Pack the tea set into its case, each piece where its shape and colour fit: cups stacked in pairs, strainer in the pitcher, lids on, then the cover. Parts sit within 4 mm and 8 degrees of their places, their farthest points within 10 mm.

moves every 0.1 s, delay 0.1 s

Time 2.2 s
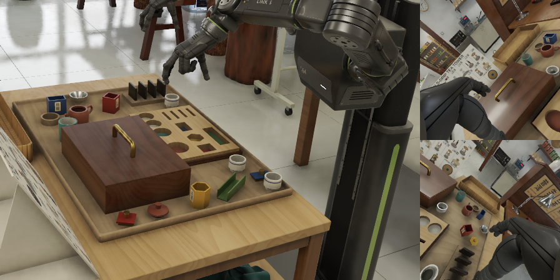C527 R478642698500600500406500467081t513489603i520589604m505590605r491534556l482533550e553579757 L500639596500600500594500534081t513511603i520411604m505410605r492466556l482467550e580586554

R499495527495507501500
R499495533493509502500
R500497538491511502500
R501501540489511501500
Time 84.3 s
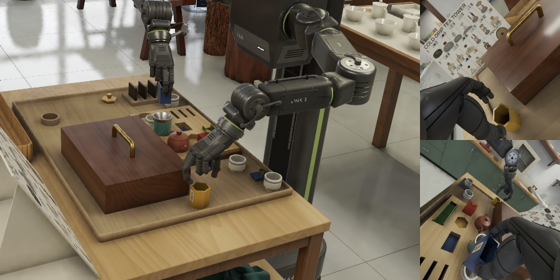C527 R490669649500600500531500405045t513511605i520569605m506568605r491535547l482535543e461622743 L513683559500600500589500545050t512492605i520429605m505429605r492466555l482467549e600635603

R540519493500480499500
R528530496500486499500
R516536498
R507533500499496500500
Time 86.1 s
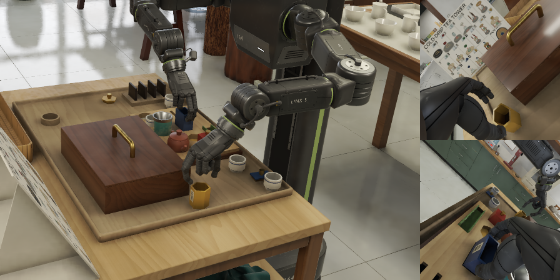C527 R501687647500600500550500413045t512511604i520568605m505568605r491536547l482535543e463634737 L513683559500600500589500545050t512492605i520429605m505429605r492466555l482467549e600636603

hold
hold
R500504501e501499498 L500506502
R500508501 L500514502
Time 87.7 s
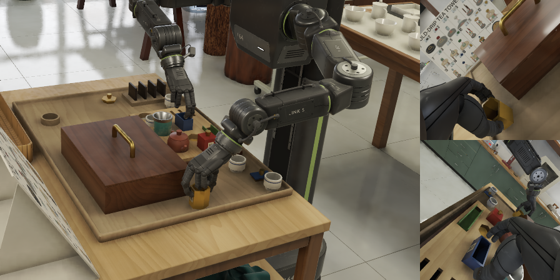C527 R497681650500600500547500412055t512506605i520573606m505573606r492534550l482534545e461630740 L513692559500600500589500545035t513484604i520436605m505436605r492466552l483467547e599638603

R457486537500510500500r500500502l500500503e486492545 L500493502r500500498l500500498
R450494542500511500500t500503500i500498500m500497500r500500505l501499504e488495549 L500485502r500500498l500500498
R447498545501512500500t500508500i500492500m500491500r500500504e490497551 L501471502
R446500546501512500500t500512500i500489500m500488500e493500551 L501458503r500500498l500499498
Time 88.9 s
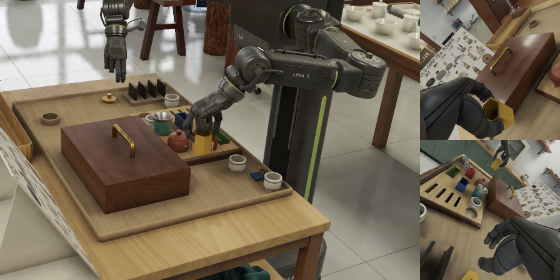C527 R448680688500600500512500401023t513521605i520557605m505557605r492534556l482533550e457630784 L512666581500600499599500516035t512485604i520437605m506437605r492466548l482466543e606631604

R481526517m500501500 L499500568501527500500
R491522509500502500500l500500501 L499500568501527500500
R497514504 L499500569501526500500
L499500569501526500500
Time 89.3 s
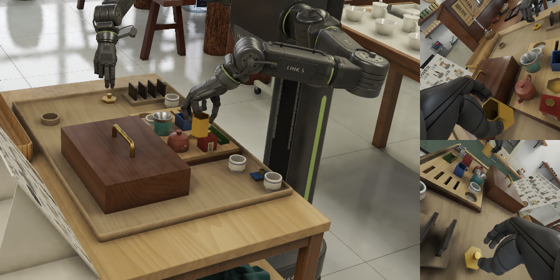C527 R443688692500600500509500400024t512521605i520558606m505558605r492534556l482533550e458634786 L510665603500600499599500487035t512485604i520437605m506437605r491465547l482465543e607631605

L499503569501526499500
L499508567501526499500
L499519560501524500500
L499530550501520500500
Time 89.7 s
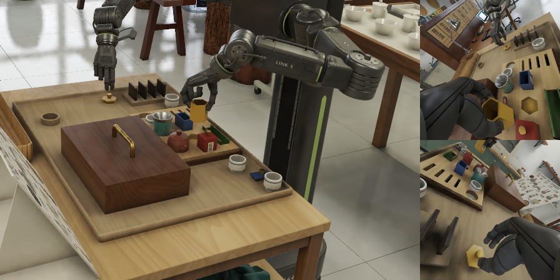C527 R443688692500600500508500400024t512521605i520558606m505558605r492534556l482533550e458634786 L509668623500600499592500460035t512485604i520437605m506437605r491465547l482465543e603633604

L500538534501513500500e489510499
L500541520501507500500e492510500
L501535509e498506500
L501527504e499505500
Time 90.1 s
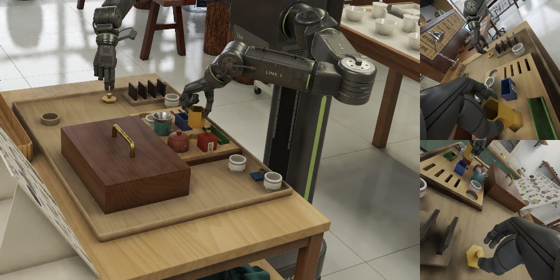C527 R443688692500600500508500400024t512521605i520558606m505558605r492534556l482533550e458634786 L509680632500600500586500450035t512485604i520437605m506437605r491465547l482465543e600636603

L501515502500501500500e499504500
hold
hold
hold
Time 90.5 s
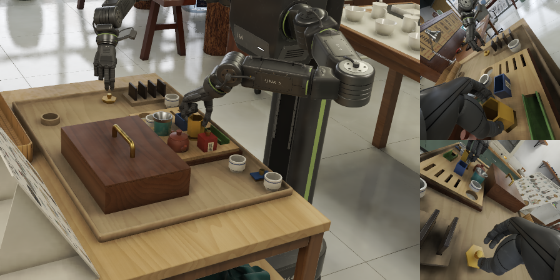C527 R443688692500600500508500400024t512521605i520558606m505558605r492534556l482533550e458634786 L509684632500600500586500449035t512485604i520437605m506437605r491465547l482465543e600637603

hold
hold
hold
L501500500
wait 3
L501501500499499501500
L502503501498498502500
L502505501
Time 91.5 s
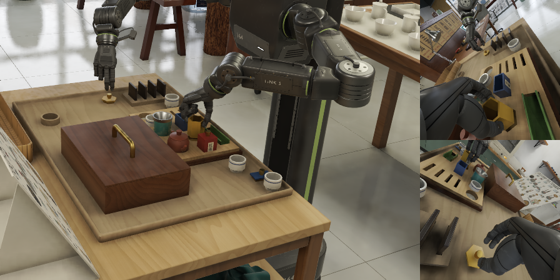C527 R443688692500600500508500400024t512521605i520558606m505558605r492534556l482533550e458634786 L509684632500600499586500450035t512485604i520437605m506437605r491465547l482465543e601637604

L502506501498499502500
L501506501
L501506501
L500504501
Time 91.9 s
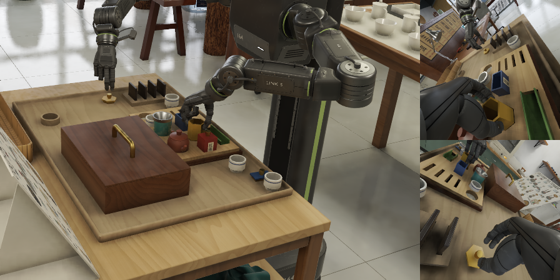C527 R443688692500600500508500400024t512521605i520558606m505558605r492534556l482533550e458634786 L509687632498600498587501451035t512485604i520437605m506437605r491465547l482465543e602637604

hold
hold
hold
R500507500 L501503501t501484497i500508499m499508498r500499500
R500514500 L501507501t501486497i500507499m499507498
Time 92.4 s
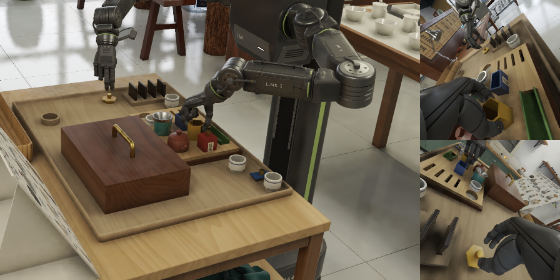C527 R443688692500600500508500400024t512521605i520558606m505558605r492534556l482533550e458634786 L509687632498600498587501451035t512485604i520437605m506437605r491465547l482465543e601638604

R500519500 L501509501t501487498i500506499
R501517501 L500508500t501491499i500504500m500505499
R501513501 Lt500497500i500501500m500502500
R501509501t500504500i500496500m500497500 Lt500500499i500499500m500499500
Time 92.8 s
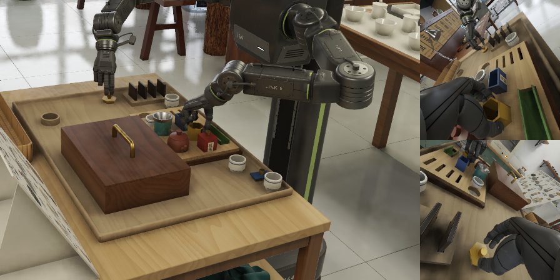C527 R443694692500600500508500400024t512521605i520558606m505558605r492534556l482533550e458637785 L509690632498600497587501450036t513485604i521437605m505437605r491464547l482465543e601638604

R501506501t500506500i500494500m500495500 L501499501t500501500i500499500m500499500
Ri500494500m500495500 L501498501t500501500i500498500m500498500
R501502500t500505500i500494500m500494500 L501493501t500502500i500498500m500498500
Rt500505500i500495500m500494500 L502487500t500502500i500497500m500497500
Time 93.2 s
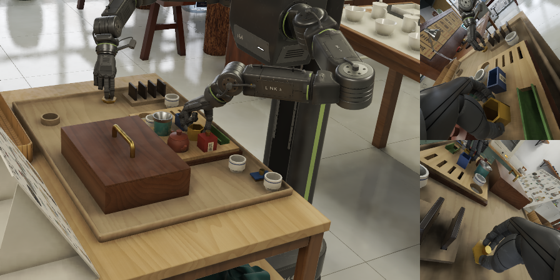C527 R443696692500600500508500400013t513526605i520552606m505553606r492534556l482533550e458638785 L509690632498600497587501450040t512487604i521435605m505435605r491464547l482465543e601638604

Rt500504499i499497499m500498499r500500499l500500499 L505476496500497500500t500506500i500494500m500494500r500502502l500502502
Rt501509497i499496498m500497498r500500498l500500498 L511469490500495500500r500502503l500501502
Rt501510496i499496498r500500497l501500498 L520470480500490500500i499497500r500501505l500502504
Rt501509497m500495498l501501498 L529478471501485500500i499499500r500500504l500500503
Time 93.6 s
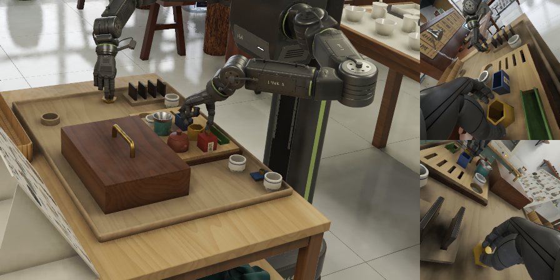C527 R443696692500600500508500400008t513529604i520549605m505550605r492534555l482533549e458638785 L511683630498600497588501453051t512492604i521429605m505429605r491466550l481466545e605635604

R501499501i499495499r500500498l501501498 L537488461501481499500
R501498501r500500498 L542494456501478499500r500500502l501500501
R503495499t500508498r500500498l500500498 L545497452501477499500r500500502l501500501
R506490495500501500500e498493495 L547499451501476499500l500500501
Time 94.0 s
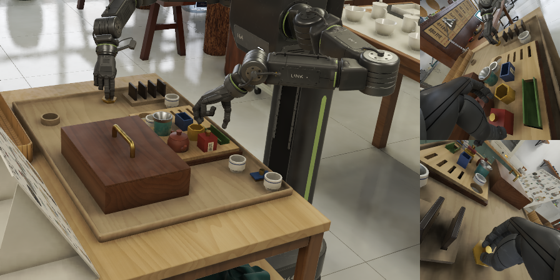C527 R443696692500600500508500400007t513530604i520549606m506550605r492534552l483534547e458638785 L523679618499600498596501473052t512493604i520429605m505429605r491466553l482466548e621628610

R513480489500503500500r500500498l500500498e497486493 L547499451500476499500r500500502l500500501e541480525
R520470482500504500500 L547500451500475500500l500500501e538484526
R529462474500506500500r500500498l500500498 L547499451500475500500e532485525
R535458468500507500500 L547500451501476500500e527487523
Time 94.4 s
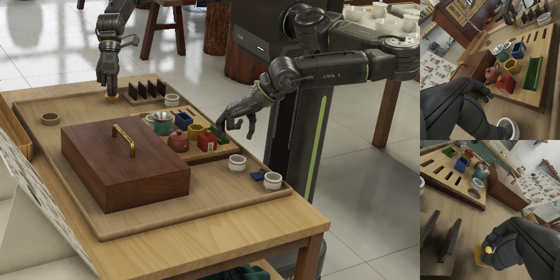C527 R447690688500600500506500400007t512529604i520548605m506550605r492534550l482534545e457632782 L538679602499600499600501499052t512493604i520429605m505429605r491466555l482466549e634621619

R540460464500507500500 L545500453501477499500
R542466463499508500500r500501499l500501499 L541503457500479499500
R543476462499508500500 L534510465500482499500
R543485462499508500500 L525517474500487500500
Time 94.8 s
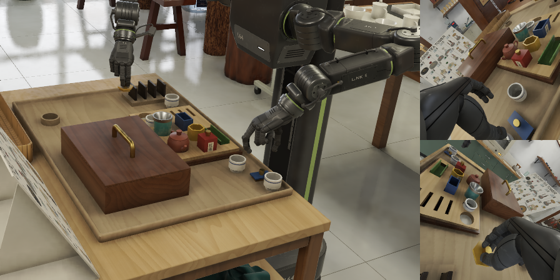C527 R460678677500600500497500400007t512529604i520548605m506550605r492534548l482534543e456626773 L552679588500600500597500524052t512493604i520429605m505429605r491466556l482466549e640618625

R543492461500508500500 L516519485500492500500
R543497461500508500500t501509497r500501499l500501500e503495451 L508517493
R543499461499508500500e506494449 L504511498
R543499462499508500500 L501505501
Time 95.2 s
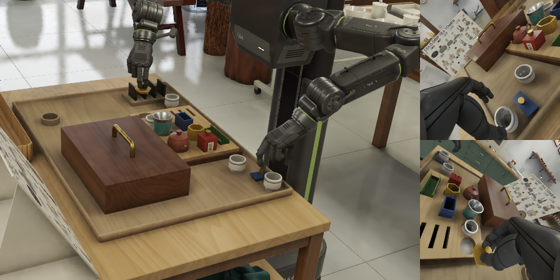C527 R474675664500600501488501401007t512529604i520548606m506550605r492535548l482535543e457624758 L557685582500600501594500533052t512493604i520429605m505429605r491466556l482466549e640618625

R543499462499508500500
R543499462499508500500
R543499462499508500500
R543499462499508500500
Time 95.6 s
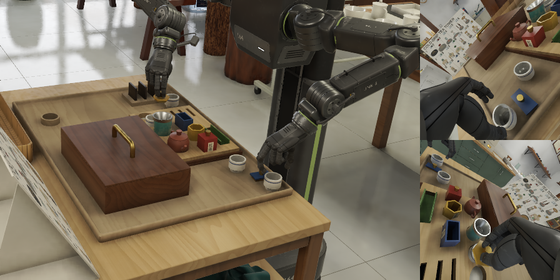C527 R487675652500600500480500402007t512529604i520548606m506550605r492535547l482535543e461623741 L557686582500600500594500533052t512493604i520429605m505429605r491466556l482466549e640618625

R543499462499508500500e526499446
R542499463500508500500e528500449
R537499467500507500500e526506457
R532499473499506500500e523513465
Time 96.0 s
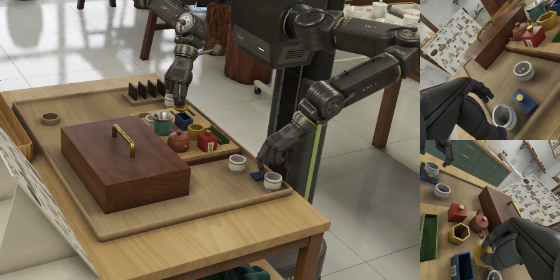C527 R501675640500600501471500404007t512529604i520548606m506550605r492535547l482535543e470624725 L557686582500600500594500533052t512493604i520429605m505429605r491466556l482466549e640618625

R523501481499505500500e519514473
R516503487
R509509493
R504514498
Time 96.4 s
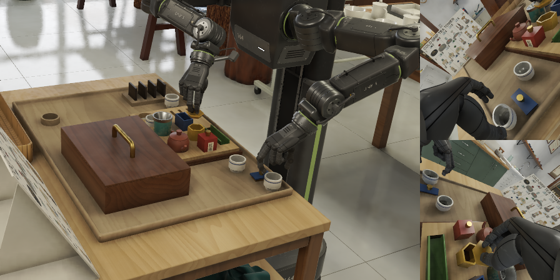C527 R509676633500600500466500406007t512529604i520548606m506550605r492535547l482535543e475627719 L557686582500600500594500533052t512493604i520429605m505429605r491466556l482466549e640618625

R502516500
R500513501
R500508502
R500504502
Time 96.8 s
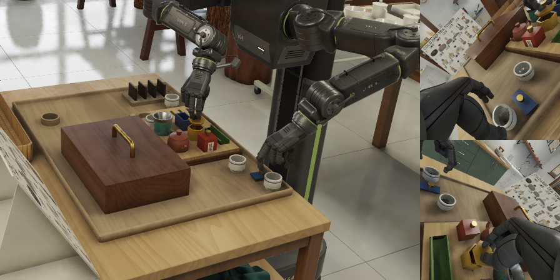C527 R509681632500600500466500406007t512529604i520548606m506550605r492535547l482535543e475630718 L557686582500600500594500533052t512493604i520429605m505429605r491466556l482466549e640618625

hold
hold
hold
R501500500500501500500
R501500499500502500500
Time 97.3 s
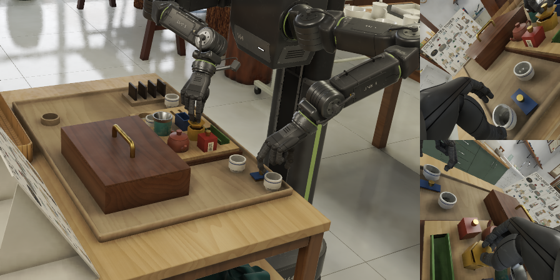C527 R509681632500600500466500406007t512529604i520548606m506550605r492535547l482535543e475630718 L557686582500600500594500533052t512493604i520429605m505429605r491466556l482466549e640618625

R501501499
R501501500500502500500
hold
R500501502
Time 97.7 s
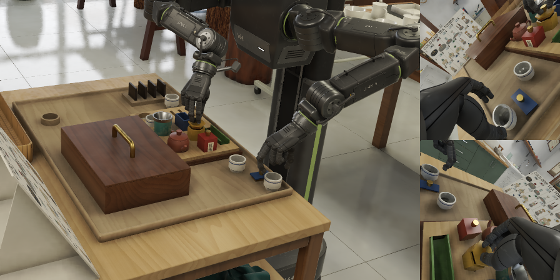C527 R510682632500600500464500407007t512529604i520548606m506550605r492535547l482535543e476631717 L557686582500600500594500533052t512493604i520429605m505429605r491466556l482466549e640618625

R500504502
R500506502e500509501
R501505501
hold
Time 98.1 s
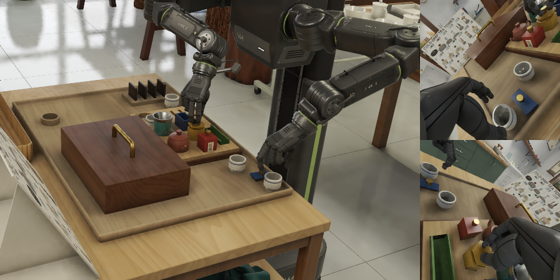C527 R510683632500600500463500407007t512529604i520548606m506550605r492535547l482535543e476633718 L557686582500600500594500533052t512493604i520429605m505429605r491466556l482466549e640618625

hold
hold
R500504501t501510497r499501499 L500507501
R500508501t501511496i499495498m499495498 L500514501
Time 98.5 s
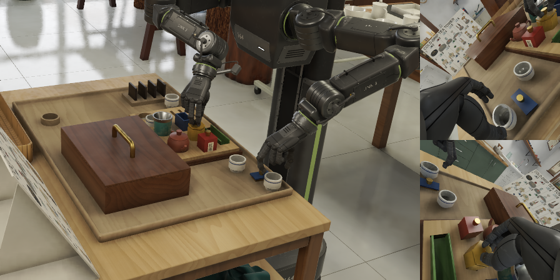C527 R510684632500600500463500407007t512529604i520548606m506550605r492536547l482535543e476633717 L557687582500600500594500533052t512493604i520429605m505429605r491466556l482466549e640618625

R500512501 L500518501
R500513501e501514501 L500517501
R501512502e501514501 L500513501
R500511502 L500510500t500497500i500503500m500503500l501501501
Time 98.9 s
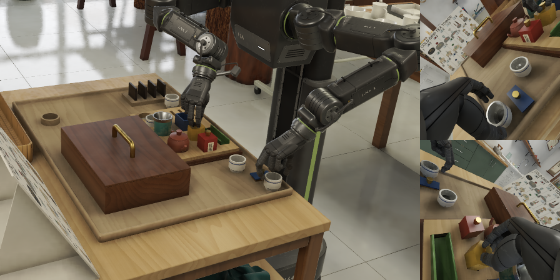C527 R510685632500600499463499407007t512530604i520548605m505550605r491536547l481535543e476635718 L558692583500600500594500533052t512493604i520429605m505429605r491466556l482466549e638618623

R500506501 L499507500t500491500i500508500m500509500
R500501501t501509498i499496499m500496499 Lt500497500i500501500m500501500
R500499501t500503500i500499500m500499500 L499502500t500493500i500503500m500503499r500500499l500500499
R500497501t500499500i500501500m500501500 L500500501t500497500i500504500m500504500r500500499l500499500
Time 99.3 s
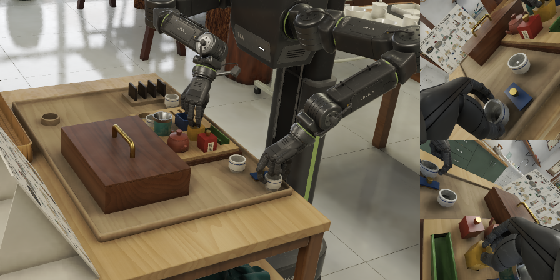C527 R510685632500600500463500407007t512529604i520548605m505550605r491536547l481535543e476636718 L557694582500600500594500533042t512488604i520433605m505433605r491466556l482467550e638619623

Rt500499500i500502500m500501500 Lt500496500m500505500l500500501
R501497502t500498500i500502500m500502500 Lt500501500i500500499m500502500l500500501
R501492502t500498500i500503500m500503500 Lt501495499i500501499
R500487503t500497500i500503500m500504500 L500498502t501490499i500503500m500502499r500500498l500500498
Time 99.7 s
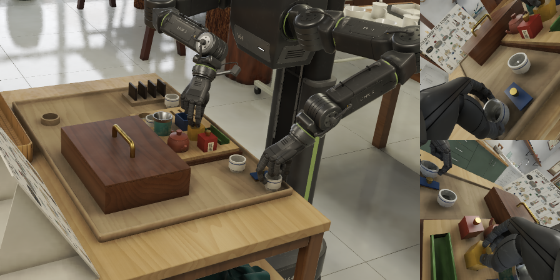C527 R510684632500600500463500407012t512527604i520551605m505552605r491536547l481535543e476635718 L557694582500600500594500533039t512487604i520435605m505436605r491466555l482467550e638619623

R496481507500501500500i500504500r500499501l500499501 L499494502t501487498i499506500m500504499l501500498
R491478513500503500500t500498500l500500502e492485508 L497487504m500505498r500500497l501500498
R483482525500507500500t501498500i500502500r500498505l500499503e485478517 L491475510t500488498i499508499m500507498l501500498
R476489535500510500500r500499504l501498505e481470525 L483464517499501500500r500500498e501497502
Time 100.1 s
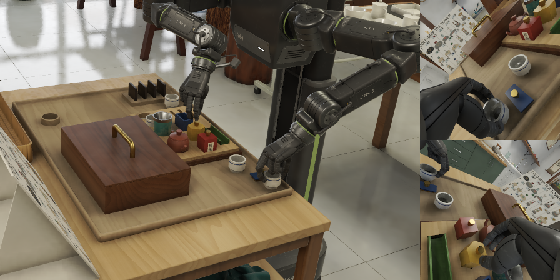C527 R507678635500600500461500408018t512524604i520555605m505555605r491535549l481535545e473631720 L556691583500600501594500533037t513485604i520435605m505436605r492466552l482467548e638618624

R469495545500513500500i500501500e479461533 L472456526499502500500m500506499r500500498l500500498e497498498
R463498552500515500500t500501500r500500505l501499504e478461539 L463455534500503500500t501488498r500500498l500500498e494503494
R461499555500517500500t500505499i500498499m500498499r500500503l500500502e478469545 L457461540500503500500
R459500557500517500500t500501500i500498500m501498500r500500503e483467545 L454472543500503500500r500500498l500499498
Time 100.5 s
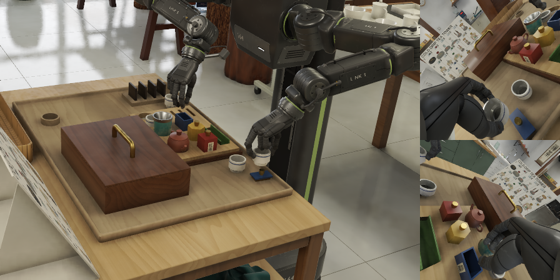C527 R496677649500600499447499415017t513525604i520555605m505555605r491534554l482533550e466620732 L546678592500600500595500531037t512485604i520435605m505436605r492466550l482467546e637618622

R460500557501517500500t500503500m500498500r500500501e487465545 L452484544500503500500
R459500557501517500500t500506499i499497500m500497499r500500499l501500498e489469547 L451492545500503501500
R460499557501517500500t500499500i500500501m500501500r500500501l501500500e490481548 L451496545500503501500r500499499l500499499
R460500557501517500500i500501500m500501500r500500501e492483550 L451498545500503501500
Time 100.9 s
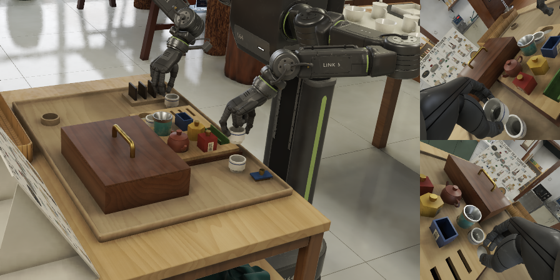C527 R482677667500600499432499426011t513529604i519552605m505552604r491534555l482533549e461611747 L530674605500600500596500528037t512485604i520435605m505436605r492466548l482466544e627624614

R460500558501517500500e495483550 L451498546500504501500
R460500557501517500500e497486551 L451499546
R462499554500516500500e498492552 L451499546500504500500t502488498r500499499l500500499
R464500550500515500500e499500549 L451499545500503500500
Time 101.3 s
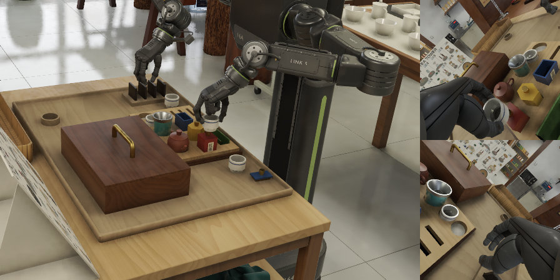C527 R469677684500600499420500440016t513525604i520554605m505554605r491534556l482533550e459606764 L514674619500600500597500524037t512485604i520435605m505436605r492465548l482465543e609633605

R471503541500512500500e500503539 L451499545500503500500
R478508532501510500500 L451499545500503501500
R487512520 L452499546500503501500e429511500
R494513511 L452499545500504501500e430499504
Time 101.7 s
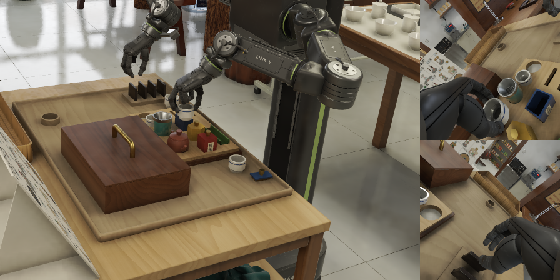C527 R461679695500600500413500450016t513525604i520554605m505554605r491534556l482533550e459608775 L497674633500600500598500521037t513485604i520435605m505436605r492465547l481465543e587640602

L455499543e435486506
R500505502 L459500539499503500500e442481508
L467502531e455482508
L476506523500502501500e468491508
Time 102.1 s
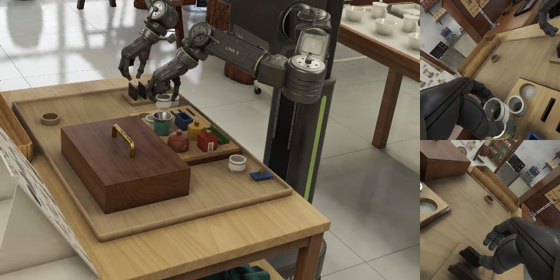C527 R460681696500600500413500451016t513525604i520554605m505554605r491534556l482533550e458609775 L483674645501600500598499518037t513485604i520435605m505436605r492465547l481465543e567635604

L486515514e480501507
L494522507500501501500
L498523503
L500519501
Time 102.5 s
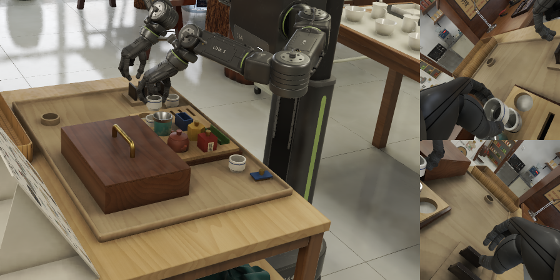C527 R460681696500600500413500451016t513525604i520554605m505554605r491534556l482533550e458609775 L479680648500600500599500517037t513485604i520435605m505436605r492465547l481465543e562636606

L501512501
hold
Lt500488498r499499500
hold
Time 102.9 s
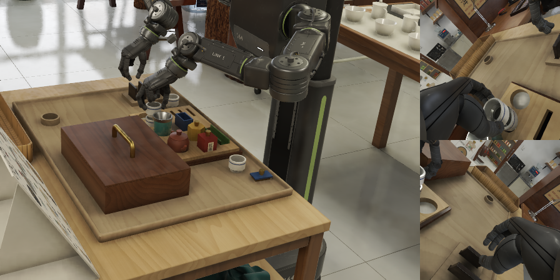C527 R460681696500600500413500451016t513525604i520554605m505554605r491534556l482533550e458609775 L479683649500600500599500517037t513485604i520435605m505436605r492465547l481465543e562638606

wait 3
R501500500
hold
hold
R501499500 L501500500503500501500
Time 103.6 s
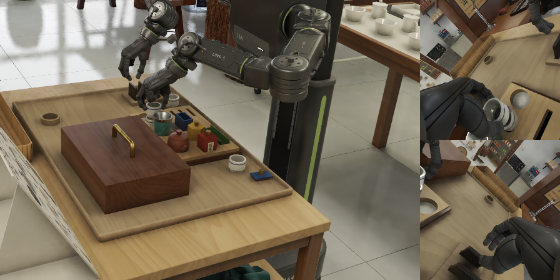C527 R460681696500600500413500451016t513525604i520554605m505554605r491534556l482533550e458609775 L479683649500600500599500517037t512485604i520435605m505436605r491464547l481465543e562638606

L502500499505500502500
L502502499
L502503499
L501504501
